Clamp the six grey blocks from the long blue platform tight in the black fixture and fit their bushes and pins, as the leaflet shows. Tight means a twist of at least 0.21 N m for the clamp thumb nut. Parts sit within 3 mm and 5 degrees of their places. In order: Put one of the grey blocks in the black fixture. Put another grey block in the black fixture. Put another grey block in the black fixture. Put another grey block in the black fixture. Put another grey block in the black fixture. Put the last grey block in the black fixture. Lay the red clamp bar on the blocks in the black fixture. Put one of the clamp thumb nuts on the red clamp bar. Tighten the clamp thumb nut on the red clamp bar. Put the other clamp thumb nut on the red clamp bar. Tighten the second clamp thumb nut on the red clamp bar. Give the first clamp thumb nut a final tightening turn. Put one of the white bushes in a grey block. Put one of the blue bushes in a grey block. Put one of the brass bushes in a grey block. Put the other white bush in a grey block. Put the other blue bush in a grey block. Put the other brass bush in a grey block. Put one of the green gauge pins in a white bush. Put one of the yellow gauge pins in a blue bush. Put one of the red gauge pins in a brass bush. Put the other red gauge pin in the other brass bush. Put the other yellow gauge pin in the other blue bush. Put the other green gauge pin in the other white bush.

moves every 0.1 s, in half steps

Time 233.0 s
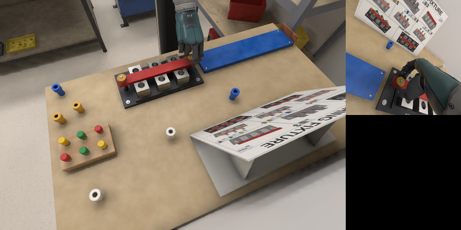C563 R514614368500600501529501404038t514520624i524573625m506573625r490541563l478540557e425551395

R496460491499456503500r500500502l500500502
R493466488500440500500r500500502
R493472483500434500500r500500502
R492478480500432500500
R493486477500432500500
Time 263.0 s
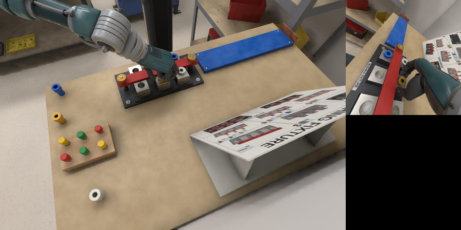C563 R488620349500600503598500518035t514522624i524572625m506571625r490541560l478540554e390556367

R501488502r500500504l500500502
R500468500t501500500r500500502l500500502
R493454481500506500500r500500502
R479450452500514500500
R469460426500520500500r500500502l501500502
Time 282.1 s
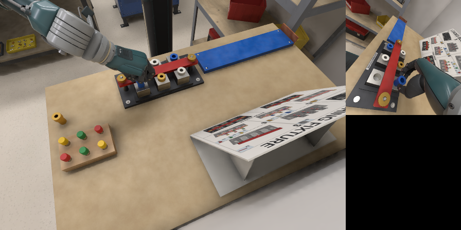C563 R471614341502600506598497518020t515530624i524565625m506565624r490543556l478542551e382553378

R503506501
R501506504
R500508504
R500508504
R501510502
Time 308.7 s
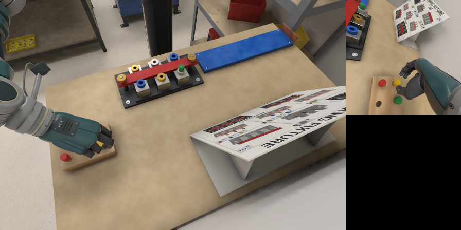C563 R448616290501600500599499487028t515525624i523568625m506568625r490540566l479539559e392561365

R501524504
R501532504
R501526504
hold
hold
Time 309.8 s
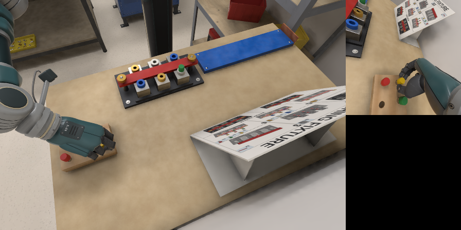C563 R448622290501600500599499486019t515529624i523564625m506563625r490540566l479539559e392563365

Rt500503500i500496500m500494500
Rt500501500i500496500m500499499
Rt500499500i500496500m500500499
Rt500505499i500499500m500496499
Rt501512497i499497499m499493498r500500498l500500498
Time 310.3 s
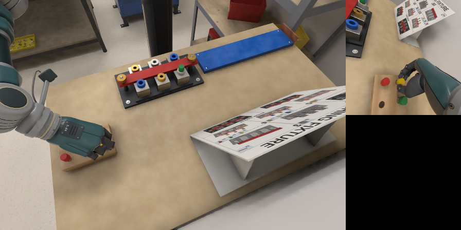C563 R448621290501600500599499486015t515529624i524559626m507560625r490540566l479539559e392563365

Rt501514496i499497498r500500497
Rt501513496i499495498m499493497l501500497
R501490502m500492497r500500497
R501470502t500511497r500500497l501501498e499486498
R501446504l500500498
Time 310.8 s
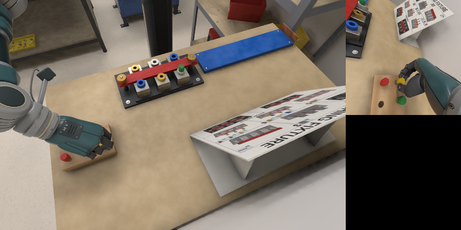C563 R448620290501600501599499486012t516532624i523559625m506559626r490540562l479539556e392562365

R505420507r500500497l500500498
R513416523500496500500
R534436553500488500500r500500497l500501498
R548466578500480500500
R556484588500476500500t500513496r500501498l500501498
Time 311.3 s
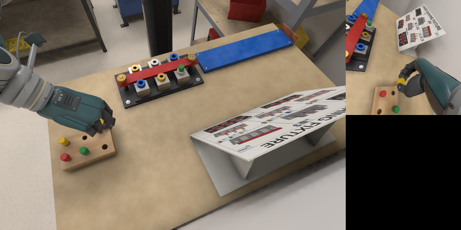C563 R454603300501600500600499495012t515531624i523559625m506559626r491540558l479540553e389557368

R557494591500474500500t500514496i499494498m499491496
R557498591500470500500t500516495i499493498m499490495l500501499
R557500591502468499500t500517495m499489495r499501499
R557500591503468501500l500501499
R557500591500468500500r499501499
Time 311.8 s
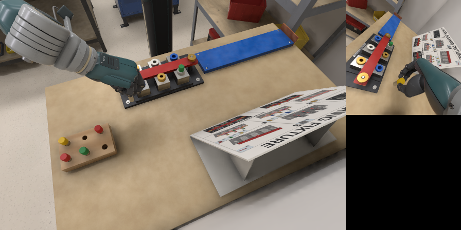C563 R469602324500600500598500522011t515532624i524559625m505558626r490542557l478542551e387557370

R557500591500468500500e505498491
R556500592502468499500
R557498589502468499500
R557500591502468499500t500514495i499494498m500490495r500501499
R557500591500470500500t500515495
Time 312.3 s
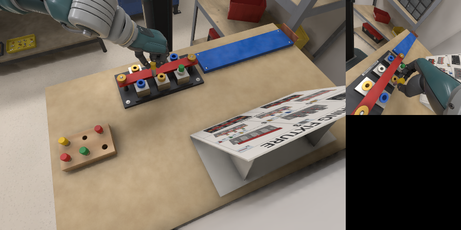C563 R484602349500600500587500550011t515532624i524559625m505559626r490542556l478542551e391558365

R555500590500474500500t499511497i499496499m500492496
R554502588500476500500
R549504580500480500500
R536508559502488499500
R523508536502494499500
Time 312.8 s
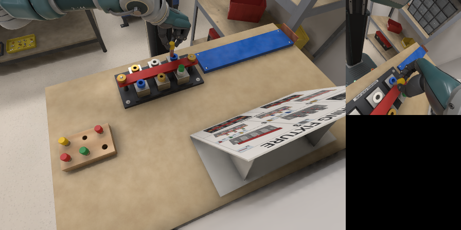C563 R496603368499600500575500566012t515531624i524558625m505558626r490543556l478542551e401563356

R508504516500496500500
R502500506
hold
hold
R501500504
R501506504502500499500
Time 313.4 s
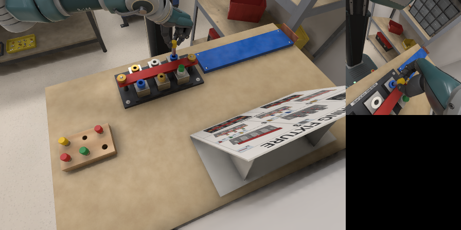C563 R498604371500600500574500567012t515531624i524558625m505558625r490543556l478542551e402564356

R501510504
R501510504
R501508504
R501506504e494492502
R503504503e498494501
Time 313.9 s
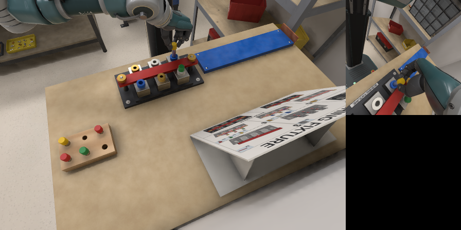C563 R498607372500600501574499568012t515531624i524558625m505558625r490543556l478542551e402564356

R504504500
R503506501
R501506502
R500508504
R500510504
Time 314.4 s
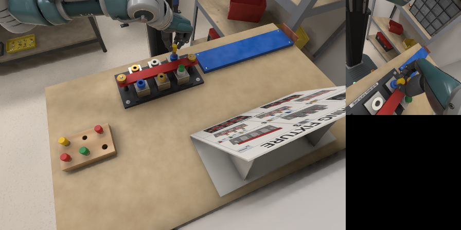C563 R498609372500600501574499567012t515531624i523558625m505558625r490543556l478542551e402565356

R501510504
R503510501
R503508501
R501508502
R501510504
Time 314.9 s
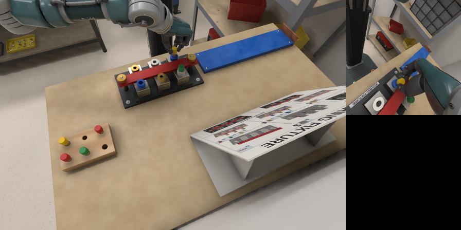C563 R498611371500600501574499568012t515531624i524558625m505558625r490543556l478542551e402566356

R501510504
R501510504
R501510502
R501510502
R501508502
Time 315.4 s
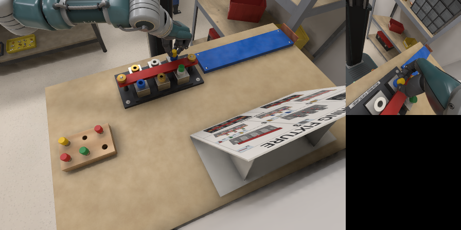C563 R498614371500600501574499567012t515531624i523558625m505558625r490543556l478542551e402567357

R501508504
R501508504
hold
R501502502m500492496
R501500502t500514496i499495498m500491496
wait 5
Rt500508498i499497499m500495498
Rt500501500i500499500m500499500
Rt500499500i500501500m500501500
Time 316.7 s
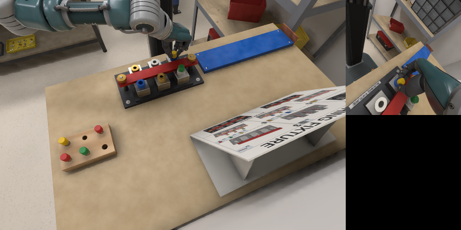C563 R498616372500600501574499567014t515530625i524559625m506559626r490543556l478542551e402568357

Rt500498500i500502500m500502500
Rt500498500i500502500m500502500
Rt500498500i500503500m500503500
Rt500494500i500507500m500508500r500498502l500499501
Rt500497500i500507500r500498506l501498505
Rr500499505l500498504
Rr500499503l501498506
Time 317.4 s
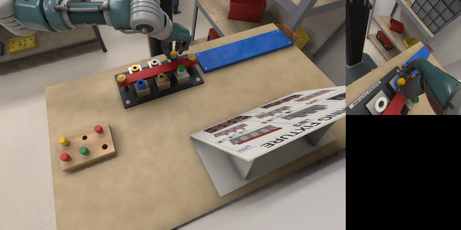C563 R498616371500600501574499567028t514525625i524567625m506568626r490541560l479540554e402568357

Ri500501500r500500505
Rl501500504
R501488504r500500504l500500502
R501468504r500500502
R492450490500504500500l500500501
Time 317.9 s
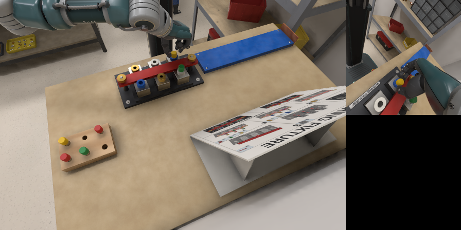C563 R498613372500600501574499567028t514525625i524568625m506569626r490540565l479539559e402567357

R473442465500512500500
R454450443500518500500
R439470427500522500500
R434488419500526500500
R433496417501528502500
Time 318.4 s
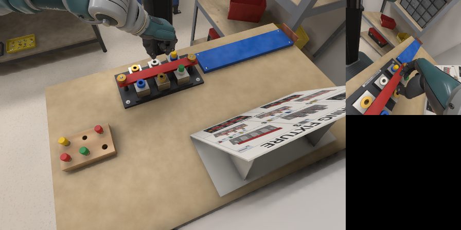C563 R485602355501600501584499554028t515525625i524568625m506569626r490540566l479539560e391559366

R435498418499530503500
R435498418498532501500
R435498418498534501500
R433500417498534501500
R433500417498532501500
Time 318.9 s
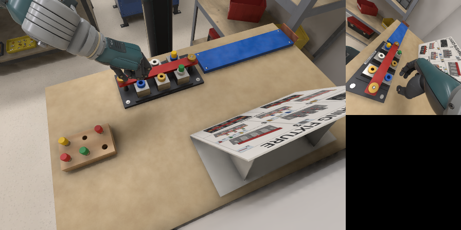C563 R467602332501600501597499526028t514525625i524568625m506569626r490540566l479539560e383555375

R434498419498532501500
R434500419499532503500
R436506420499530503500
R440520425498526501500
R448542432498524501500
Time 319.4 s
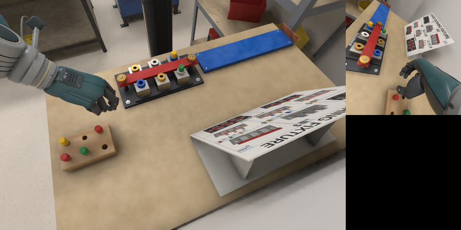C563 R449604309501600501600499498028t514525625i524568625m506569626r490540566l479539560e383555375

R461554451498520501500e506504489
R480552476498514501500e504504494
R493534494498508501500
R501516502
hold
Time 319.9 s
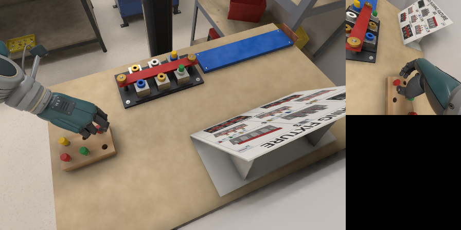C563 R444615302501600500599499486028t514525625i524568625m506569626r490540566l479539560e384556374

hold
hold
R501506504
R501516504
R501528504
R501532504
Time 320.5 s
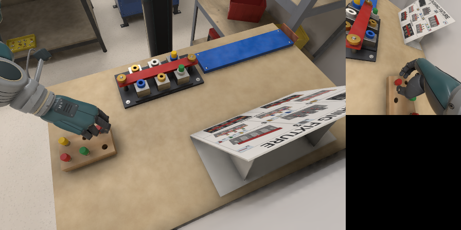C563 R444619302501600500599500486028t514525625i524568625m506569626r490540566l479539560e384557374

R501522504
hold
hold
hold
Rt501506500i500496500m501494499
hold
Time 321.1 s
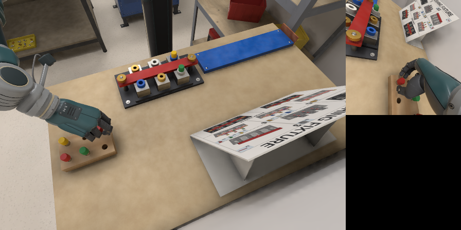C563 R444622302501600500599499486026t515526625i524568625m506568626r490540566l479539560e385558374

Ri500496500m500494500
Rt500505500i500495500m500495500
Rt500505500m500495500
Rt500502500i500495500m500497500
Ri500499500m500499499
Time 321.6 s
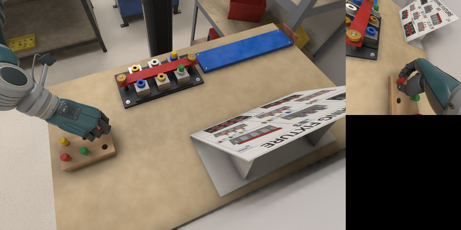C563 R444622302501600500599499486015t515532625i524562625m507561626r490540566l479539560e385558374

Rt500509497i499497499m500496498r500500499l500500499
Rt501516495i499495498m500494497r500500497l501500497
Rt501519493i499492497m499491496
R501486502r500500497
R501464502t501517494r500500497l501500497
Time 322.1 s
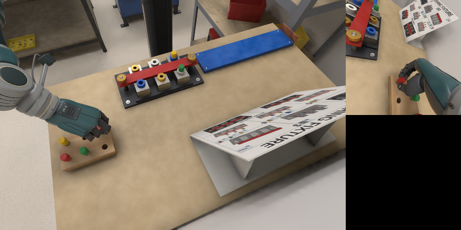C563 R444622302500600500599500486012t515534624i524561625m506561625r490540563l479539557e384557374

R501434504
R504408505m500490496r500500497
R520414522r500500497l500500498
R548446552
R570476575
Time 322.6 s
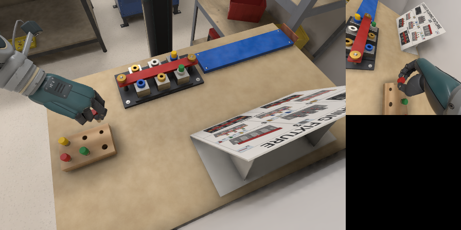C563 R446603305500600500599500486011t515534624i524560625m506561625r490540559l479539554e382553377

R578492583r500501498l500501498
R578498583
R580500583
R577500581
R578498583r499501499l500501499
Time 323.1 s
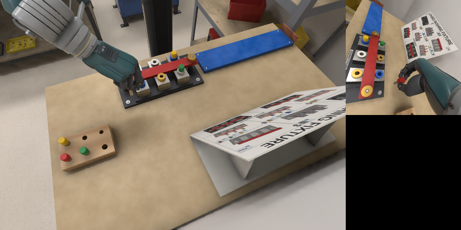C563 R469602329500600500599500486011t515534624i524560625m506561625r490541557l479540552e381553379

R578500583
R576502580e516506474
R565506567i498492497r500502499l500501500
R548510550
R528510532
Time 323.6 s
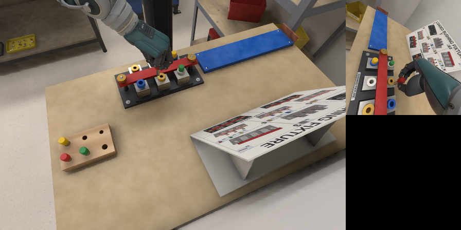C563 R486603346499600500599501486011t515534624i524560625m506561625r490542556l478542551e385555373

hold
R502500506
hold
hold
R501502502501500497500
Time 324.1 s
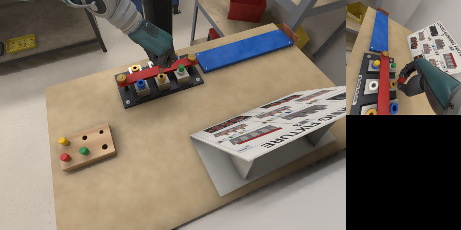C563 R488604349500600500599500486011t515534624i524560625m506561625r490543556l478542551e385556372

R501506502500500496500
R499510503498500494500
R499510503498500494500
R499508503
R501506502
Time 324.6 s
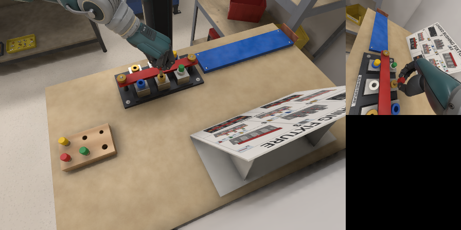C563 R487607349504600500599496486011t515534624i524560625m506561625r490543556l478542551e384555374

R503506501
R503506501
R503506501
R501506502
R501506504
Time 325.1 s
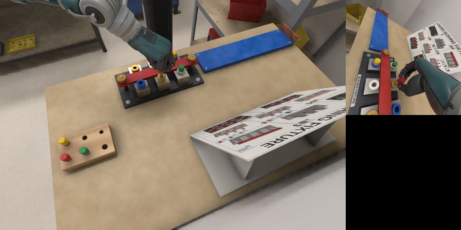C563 R487609348504600500599496486011t515534624i524560625m506561625r490543556l478542551e384556374

R501508504
R501510504
R501510504
R501510504
R501510502
